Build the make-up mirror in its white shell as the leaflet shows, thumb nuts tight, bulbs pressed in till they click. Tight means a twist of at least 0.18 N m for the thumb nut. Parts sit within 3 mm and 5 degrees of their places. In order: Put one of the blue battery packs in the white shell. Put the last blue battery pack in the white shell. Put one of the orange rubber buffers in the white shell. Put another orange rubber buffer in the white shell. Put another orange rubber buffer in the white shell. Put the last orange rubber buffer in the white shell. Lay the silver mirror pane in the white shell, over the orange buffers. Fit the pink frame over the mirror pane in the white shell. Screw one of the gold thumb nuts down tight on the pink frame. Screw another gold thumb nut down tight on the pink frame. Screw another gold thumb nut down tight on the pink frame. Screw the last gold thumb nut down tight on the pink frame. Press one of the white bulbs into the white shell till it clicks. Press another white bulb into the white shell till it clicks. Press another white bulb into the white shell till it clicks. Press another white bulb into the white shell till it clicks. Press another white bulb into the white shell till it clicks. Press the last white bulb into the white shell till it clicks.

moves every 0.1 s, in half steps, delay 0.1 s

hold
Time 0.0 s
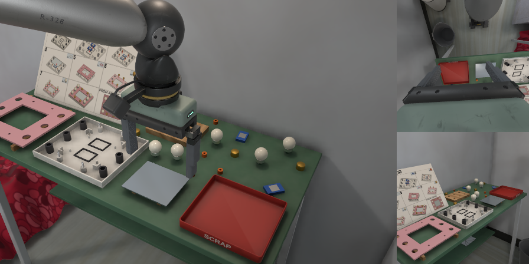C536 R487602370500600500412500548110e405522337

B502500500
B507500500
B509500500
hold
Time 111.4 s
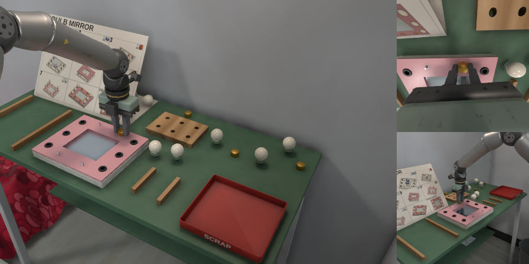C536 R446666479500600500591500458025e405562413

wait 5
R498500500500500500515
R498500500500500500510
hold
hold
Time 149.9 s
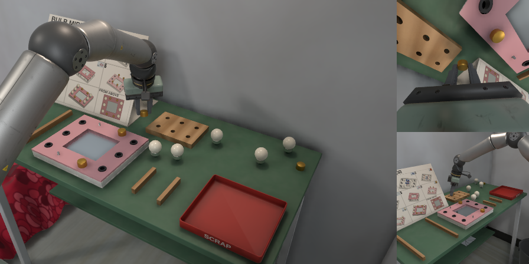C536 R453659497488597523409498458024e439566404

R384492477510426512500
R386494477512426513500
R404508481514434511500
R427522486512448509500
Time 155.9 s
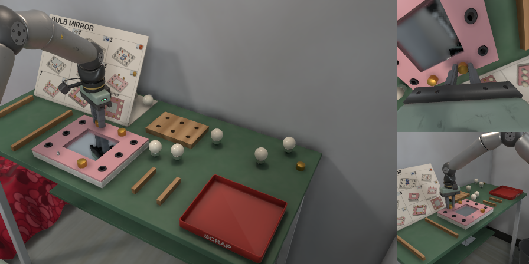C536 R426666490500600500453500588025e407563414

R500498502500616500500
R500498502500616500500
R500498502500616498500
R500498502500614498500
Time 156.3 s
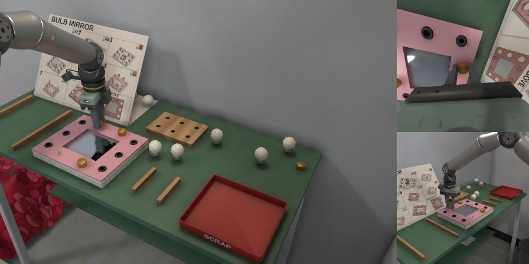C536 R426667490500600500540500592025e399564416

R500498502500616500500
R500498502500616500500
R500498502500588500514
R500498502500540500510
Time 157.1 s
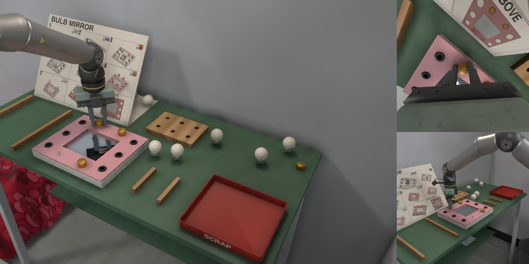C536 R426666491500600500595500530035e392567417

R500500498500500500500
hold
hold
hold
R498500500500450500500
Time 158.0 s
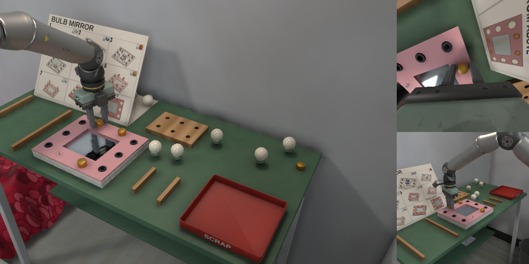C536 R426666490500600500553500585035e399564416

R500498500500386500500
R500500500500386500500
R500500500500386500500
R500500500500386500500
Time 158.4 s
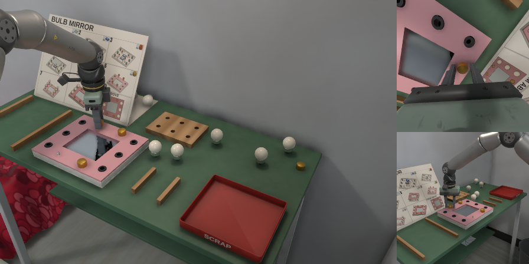C536 R426666490500600500468500595035e406563414

R500500500500386500500
R500500500500386500500
R498500500500386500500
R500500500500386500500
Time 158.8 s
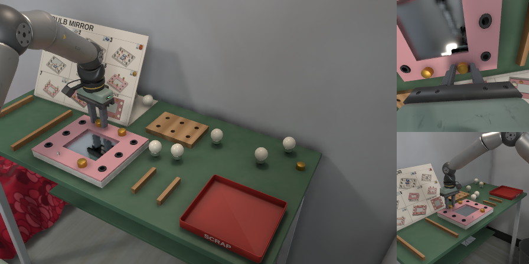C536 R426666490500600500406500535035e414563412

R500500500500388500500
R500500500498388500500
R500500500498386500500
R500500500500386500500
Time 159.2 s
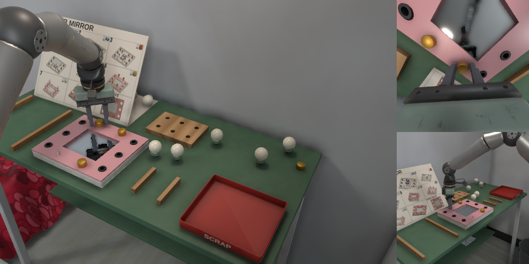C536 R426666490500600500413500450035e421564411

R500500500500386500500
R500502500500386500500
R500502500500394502477
R500500500500436500500
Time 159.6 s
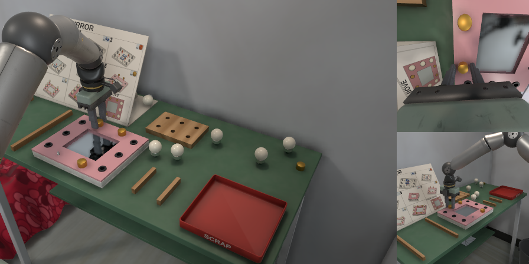C536 R426666490500600500483500401035e428566410

R500500500500478500500
hold
R500500502500510500500
R500500502500550500500
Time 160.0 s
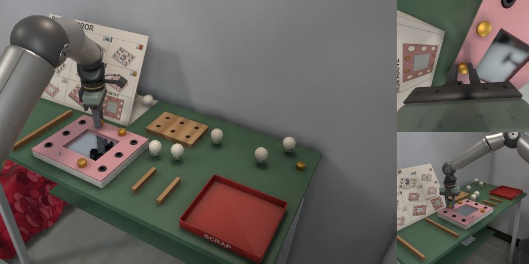C536 R426666490500600499501499400024e429566410

R500500500500594500500
R500500500500614500500
R500500500500616500500
R500500502500616500500
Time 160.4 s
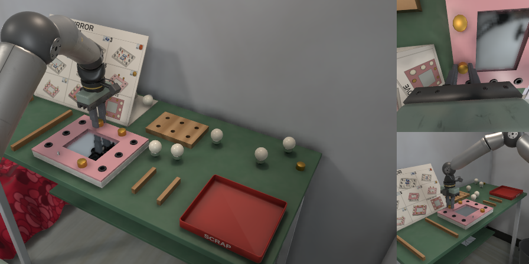C536 R426666490500600500436499423024e422564411

R500500502500616498500
R500500500500616500500
R500500500500616500500
R500500500500616500500
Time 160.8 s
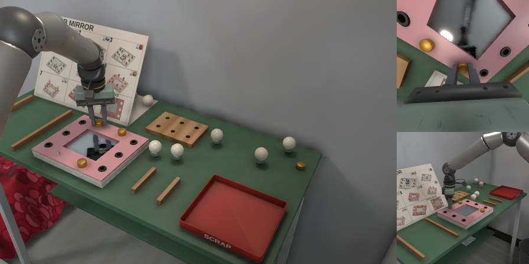C536 R426666490500600500400500502024e415563412

R500500502500616500500
R500500502500614500500
R500500502500614500500
R500500502500616500500
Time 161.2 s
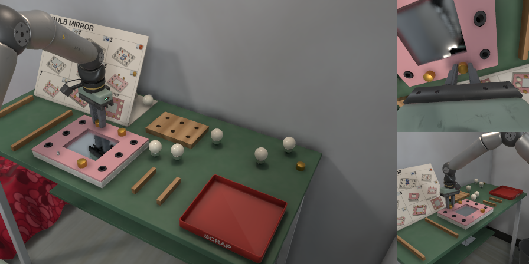C536 R426666490500600500439500579024e407563414

R500498502500616500500
R500498502500616500500
R500498502500614500500
R500498502498614500500
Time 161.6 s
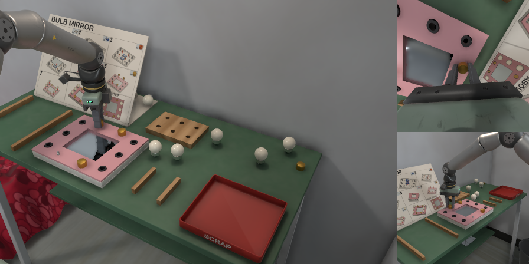C536 R426666490500600500524500597024e399564415

R500498502498616500500
R500498502500616500500
R500498502500614500500
R500498502500614498500
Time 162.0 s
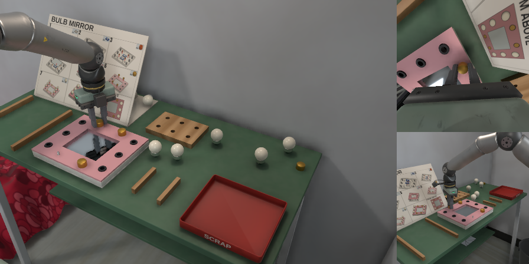C536 R426667490500600500591500542024e392567417

R500498502500608498515
R500498502500566500511
R500498502500522500500
hold
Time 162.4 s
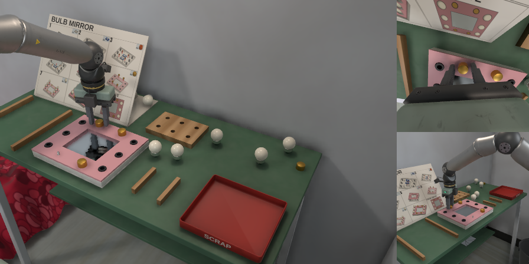C536 R426666491499600500598501481035e388569418

hold
hold
R500500498500450500500
R500500498500402500500
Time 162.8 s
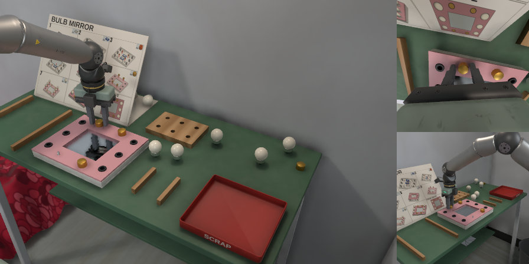C536 R426666490500600500599500486035e389568418

R500500500500386500500
R500502502500386500500
R500500500500386500500
R500500500500386500500
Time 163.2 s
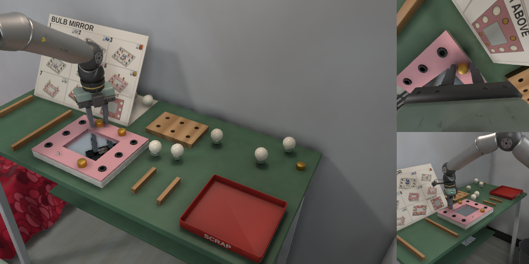C536 R426666490500600500574500567035e396565416

R500498500500386500500
R500498500500386500500
R500500498500386500500
R500502500500386502500
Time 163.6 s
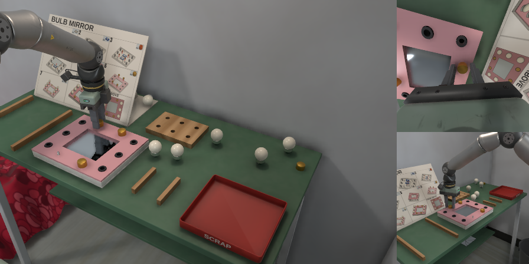C536 R426666490500600500495500600035e403563414

R500500500500386502500
R500500500500386500500
R500500500500386500500
R500500500500386500500
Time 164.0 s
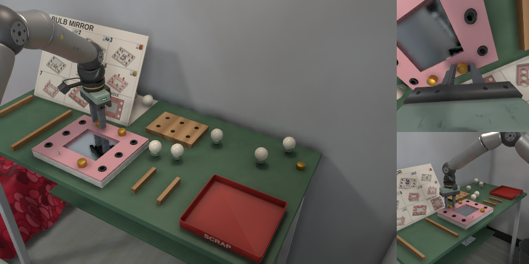C536 R425666490500600500419500559035e411563413

R500500500500388500500
R500500500500386500500
R500500500500386500500
R500500500500386500500
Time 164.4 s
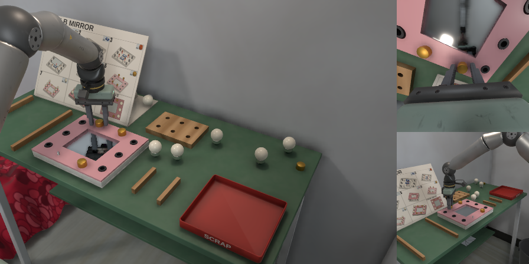C536 R426666490500600500403500475035e419564412

R500500500500386500500
R500500500500386500500
R500500500500386500500
R500500500500396500477
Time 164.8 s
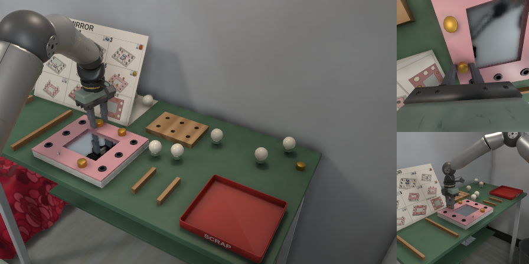C536 R426666490500600500458500409035e426565410

R502500500500436500500
R502500500500478500500
hold
R500500500500510500500
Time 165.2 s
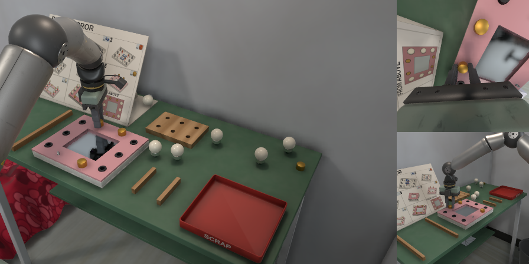C536 R426666490500600500497500400024e429566410

R500500500500552500500
R500502500500594500500
R500502500500612500500
R500500500500616500500
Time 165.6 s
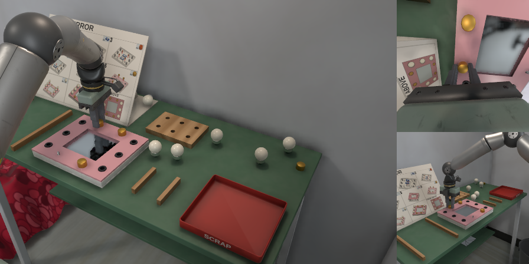C536 R426666490500600500450500413024e424564411

R500500500500616500500
R500500500498616500500
R500500500498616500500
R500500500500614500500
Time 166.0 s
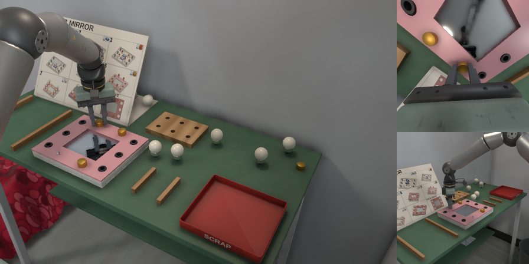C536 R426666491500600500401500486024e416563412

R498500500500614500500
R498500500500616500500
R498500500500616500500
R498500500500614500500
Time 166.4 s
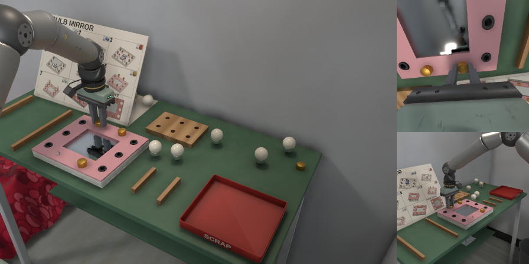C536 R426666490500600500427500568024e408563414

R498500500500616500500
R498500500500616500500
R498500500500614500500
R498500502500614500500
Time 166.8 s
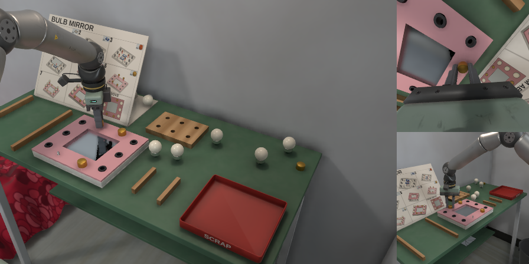C536 R426666490500600500507500600024e401564415

R498500502500616500500
R498500502500616500500
R498500502500614500500
R498500502500616500500
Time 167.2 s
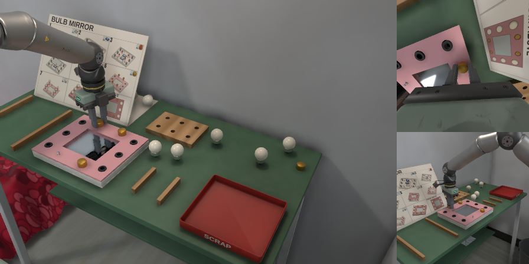C536 R426666490500600500582500557024e393566417

R498500502500616500500
R500500502500606500515
R499500504500566500511
R499500504500522500500
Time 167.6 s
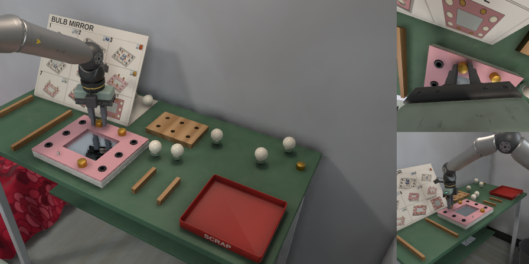C536 R426666490500600500598500479024e387569418

hold
hold
hold
hold
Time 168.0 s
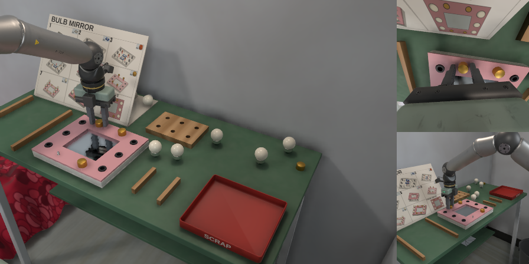C536 R425666491500600500597500475035e387569418

hold
R500500498500452500500
R500500498500406500500
R500500500500392500500
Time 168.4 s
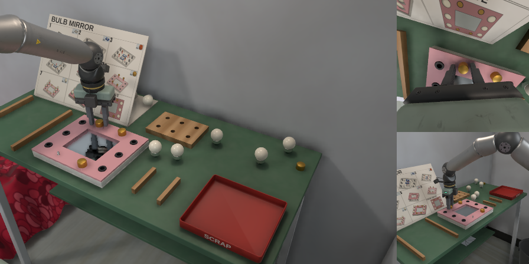C536 R426666490500600500599500511035e390567418

R500500500500390500500
R502498500500390500500
R500500500500392500500
R498500500500390500500
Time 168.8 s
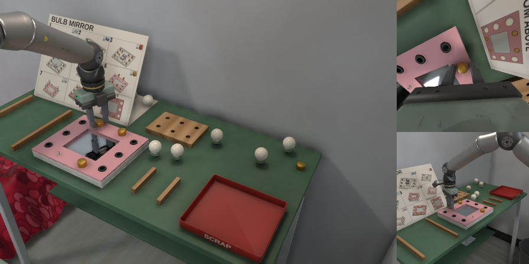C536 R426666490500600500558500581035e397565416

R500500500500390500500
R500500500500392502500
R500500500500390502500
R500500500500390500500
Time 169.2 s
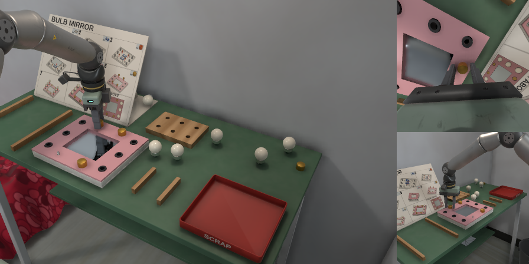C536 R426666490500600500476500597035e405563414

R500500500500392500500
R500500500500392500500
R500500500500390500500
R500500500500390500500
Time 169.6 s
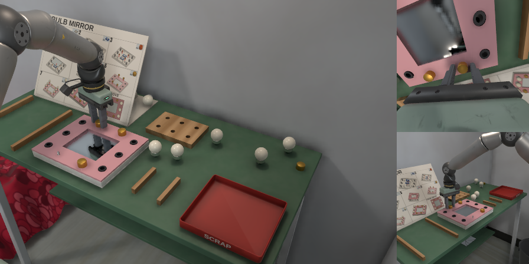C536 R426666490500600500411500547035e412563413

R500500500500390500500
R500500500500390500500
R500500500500392500500
R500500500500392500500
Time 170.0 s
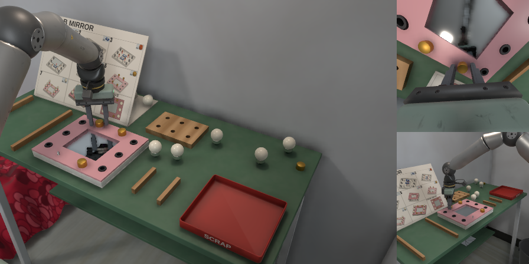C536 R426666490500600500407500464035e419563412

R500500500500390500500
R500500500500390500500
R500500498500390500500
R500502500500390500500
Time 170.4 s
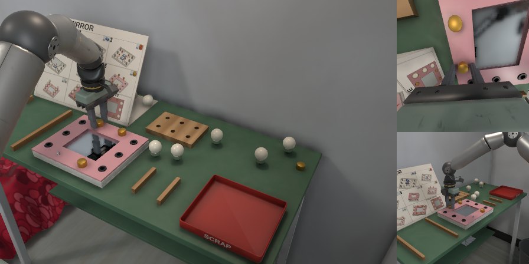C536 R426666490500600500466500406035e426565410

R500500500500400500477
R500500500500438500500
R500500500500480500500
hold
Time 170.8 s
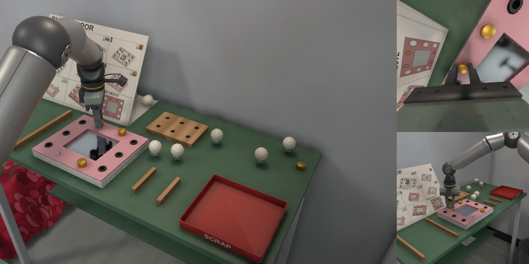C536 R426666490500600500514500401025e430567410

R500500500500508500500
R500500500500546500500
R500500500500586500500
R500500500500604500500
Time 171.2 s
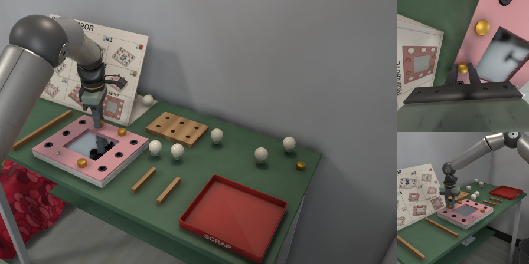C536 R426666490500600500479500402025e427566410

R500500500500606500500
R500500500500606500500
R500500500498606500500
R500500500498606500500
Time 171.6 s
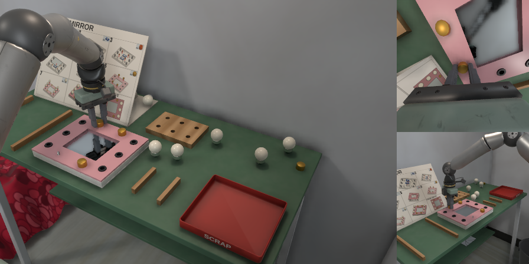C536 R426666490500600500414500449025e420564412

R500500500500606500500
R500500500500606500500
R500500500500606500500
R498500500500606500500
